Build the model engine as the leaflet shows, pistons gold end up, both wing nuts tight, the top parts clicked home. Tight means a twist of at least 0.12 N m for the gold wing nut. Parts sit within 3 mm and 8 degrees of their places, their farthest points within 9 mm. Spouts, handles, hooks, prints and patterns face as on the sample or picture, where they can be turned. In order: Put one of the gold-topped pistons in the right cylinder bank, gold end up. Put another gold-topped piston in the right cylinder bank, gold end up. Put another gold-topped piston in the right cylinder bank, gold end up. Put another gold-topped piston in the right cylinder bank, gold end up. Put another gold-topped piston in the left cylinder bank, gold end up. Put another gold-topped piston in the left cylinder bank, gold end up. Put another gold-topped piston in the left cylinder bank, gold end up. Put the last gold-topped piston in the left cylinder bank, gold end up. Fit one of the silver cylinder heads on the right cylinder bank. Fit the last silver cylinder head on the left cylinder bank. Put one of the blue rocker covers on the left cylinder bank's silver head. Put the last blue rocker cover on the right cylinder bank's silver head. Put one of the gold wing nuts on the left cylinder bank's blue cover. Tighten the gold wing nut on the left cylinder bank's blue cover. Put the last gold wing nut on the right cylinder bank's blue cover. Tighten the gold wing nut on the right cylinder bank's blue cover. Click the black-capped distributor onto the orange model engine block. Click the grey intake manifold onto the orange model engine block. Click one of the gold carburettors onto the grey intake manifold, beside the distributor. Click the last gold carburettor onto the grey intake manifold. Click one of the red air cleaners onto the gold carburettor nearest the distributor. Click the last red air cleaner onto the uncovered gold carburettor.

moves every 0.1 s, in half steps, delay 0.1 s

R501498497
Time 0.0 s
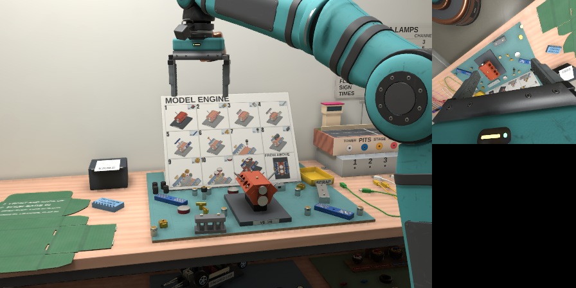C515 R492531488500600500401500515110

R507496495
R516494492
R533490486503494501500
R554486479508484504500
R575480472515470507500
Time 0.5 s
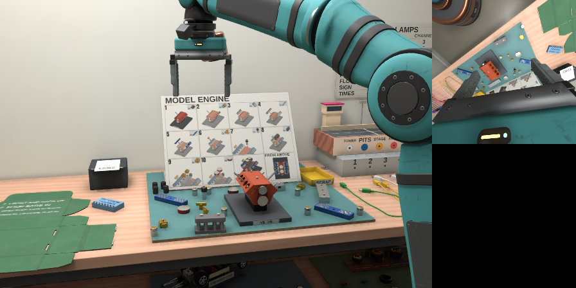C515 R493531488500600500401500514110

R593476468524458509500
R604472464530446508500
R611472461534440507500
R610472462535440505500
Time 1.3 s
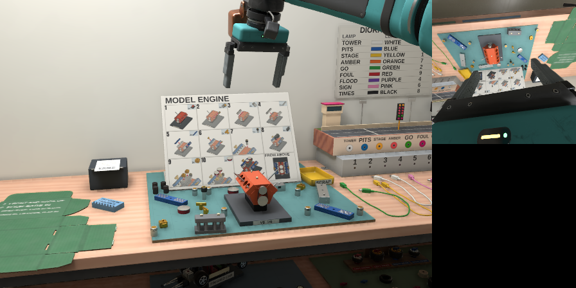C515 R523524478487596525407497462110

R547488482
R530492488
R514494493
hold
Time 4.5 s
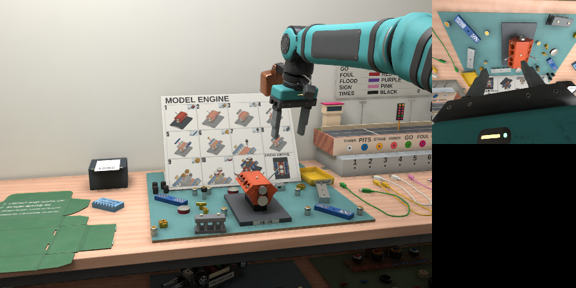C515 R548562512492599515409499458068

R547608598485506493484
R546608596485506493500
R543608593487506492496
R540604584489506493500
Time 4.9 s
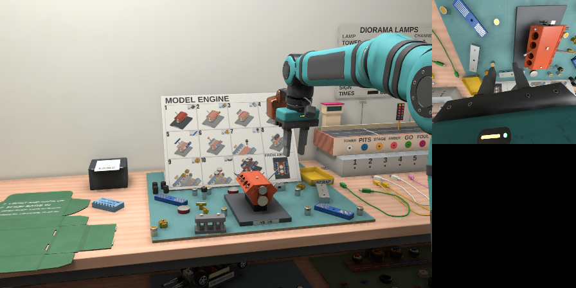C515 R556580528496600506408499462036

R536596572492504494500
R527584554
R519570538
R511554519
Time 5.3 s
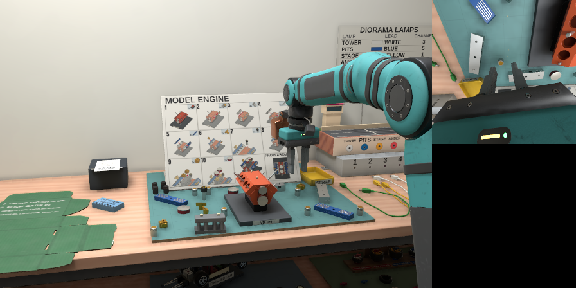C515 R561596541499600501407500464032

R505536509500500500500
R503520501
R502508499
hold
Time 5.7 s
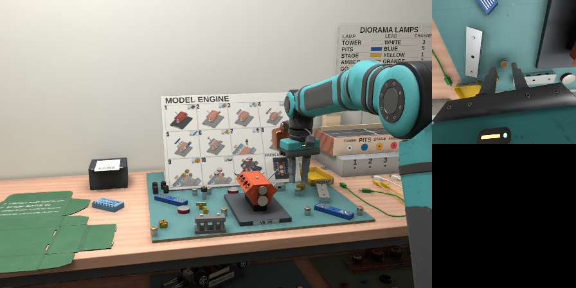C515 R562604543500600500407500464032

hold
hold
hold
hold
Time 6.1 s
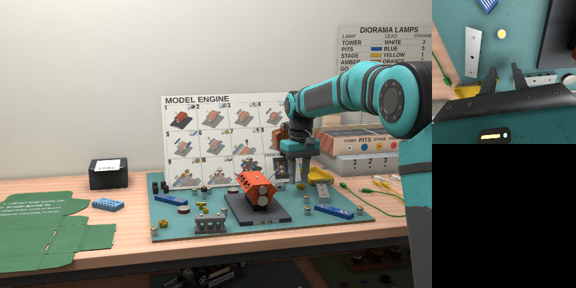C515 R562604543500600500407500464032

R501488497
R501476497500502500500
R502456493500514500500
R502442489500526500500
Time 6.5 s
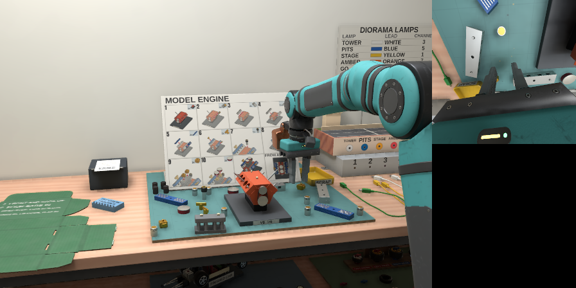C515 R562603543500600500407500464032

R505436483500536500500
R505440479500540500500
R507460477500536500500
R505482473500532500500
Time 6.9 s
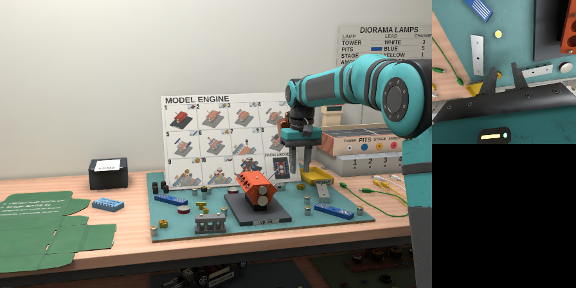C515 R563594542500600500402500480032

R507512472500536500500
R506536475500540500500
R505552479500540500500
R505556483500534500500
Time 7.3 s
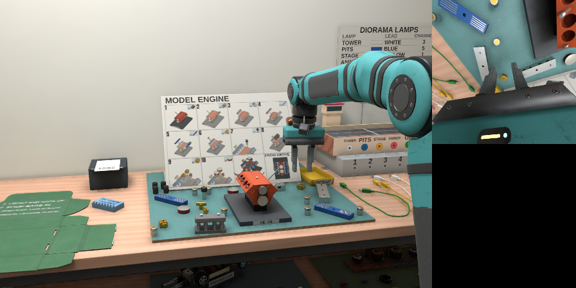C515 R564595538500600500400500500032

R502548489500522500500
R502536493500512500500
hold
R501508497
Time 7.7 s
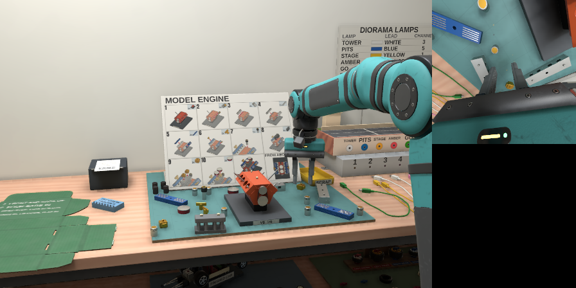C515 R564603536500600500401500515032

hold
hold
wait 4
R501488497
R502478495
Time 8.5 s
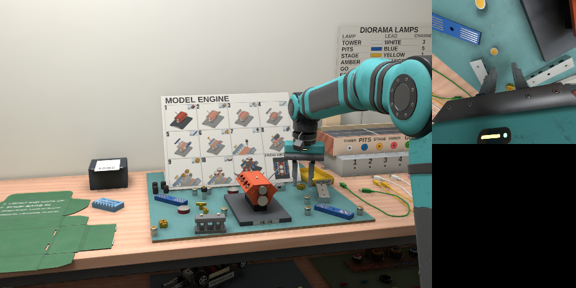C515 R564604536500600500401500516032

R504466488
R505460477
R508468463
R510484454
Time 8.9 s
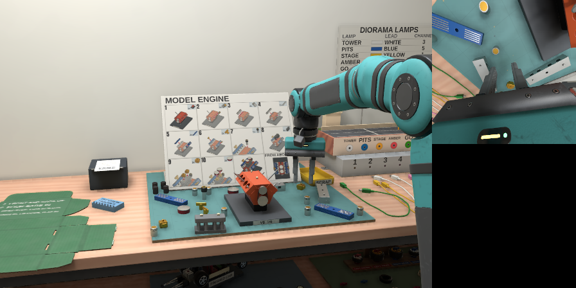C515 R564600535500600500401500516032

R510508456
R508526463
R507532477
R504528488
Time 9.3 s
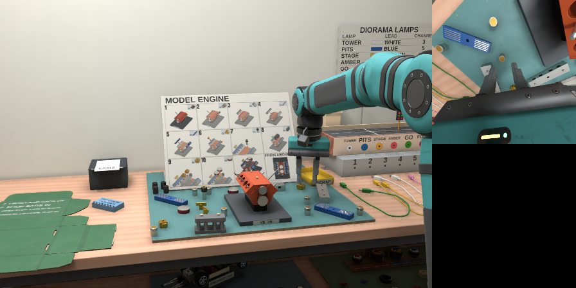C515 R566600528500600500401500516032

R502516495
R501506497
hold
hold
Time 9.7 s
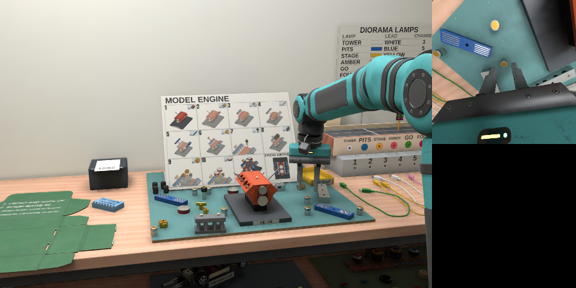C515 R566604527500600500401500516032

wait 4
R501504497
R501512497
R501524497
R501530497
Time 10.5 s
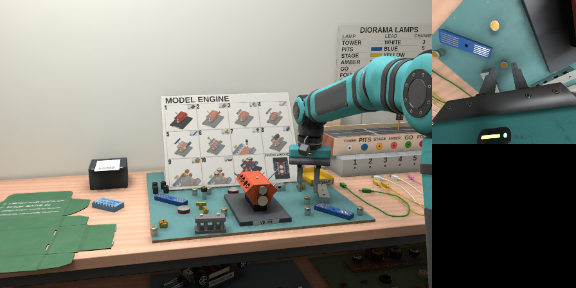C515 R566605527500600500401500516032

R501530497
R501522497
R502512499
hold
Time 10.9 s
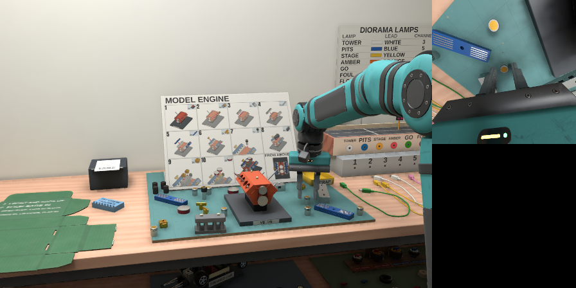C515 R566610527500600500401500516032

hold
R501498497500500500476
hold
hold
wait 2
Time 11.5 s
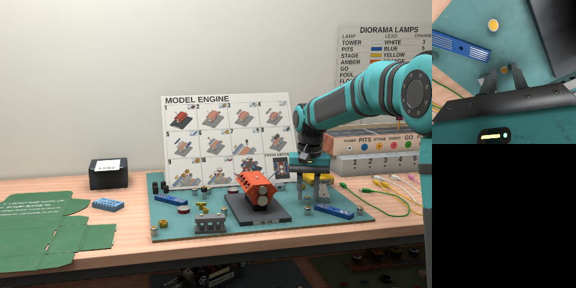C515 R566611527500600500401500516032

hold
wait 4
R499490498
R497478499
R489460500501496508500
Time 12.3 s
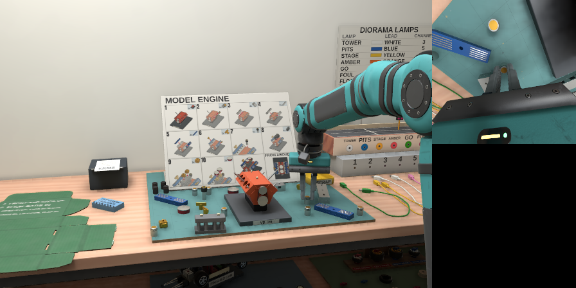C515 R566611527500600500401500516015

R479446501498490518500
R467440503495484535500
R455438505495476553500
R445436506495472565500
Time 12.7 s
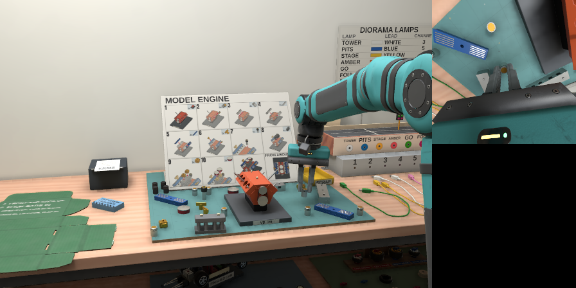C515 R563604527492600499401493512015

R441436506497470571500
R439438507500472572500
R441442506501474570500
R441448506503478563500
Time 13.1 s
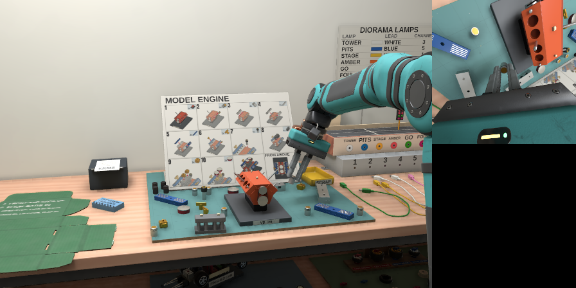C515 R554595528459591492409459497015

R442456503503482552500
R443474501502488537500
R447492499502494523500
R458504495
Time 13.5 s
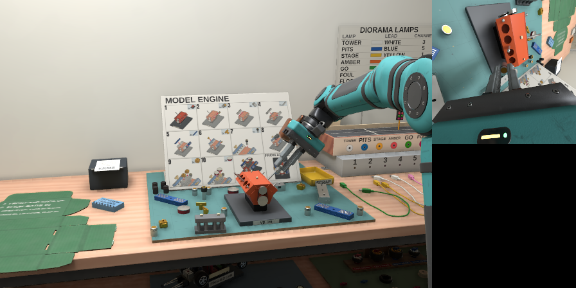C515 R545588529435575487426434488015

R471510495
hold
hold
R499500498
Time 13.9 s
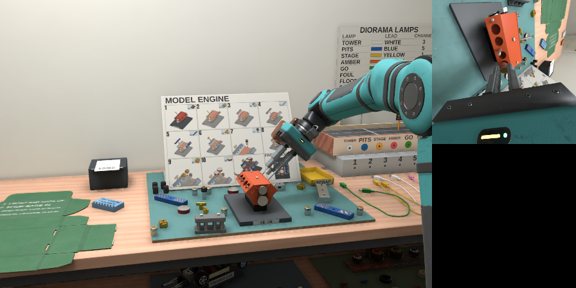C515 R539589529432572487429430487015

hold
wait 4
R499498498
R497498499501498502500
R495500498
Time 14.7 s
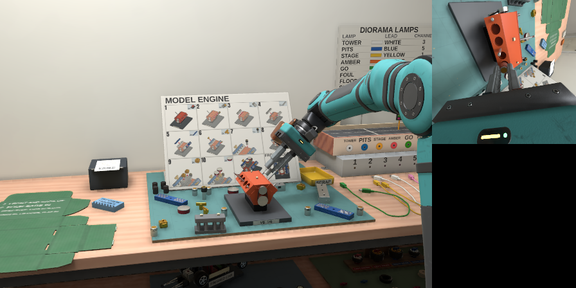C515 R538589529432572487429430487015

R493504498
R492506496
R492506496
R492506496
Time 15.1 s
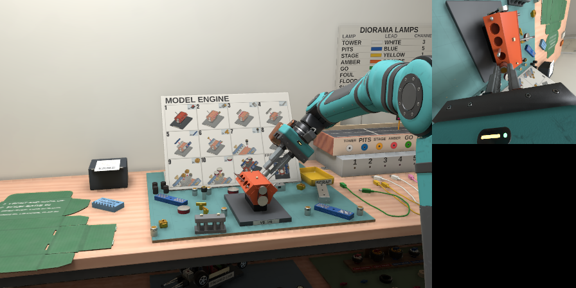C515 R537590529431571486430430486015

R492506496
R490506497
R490508495
hold
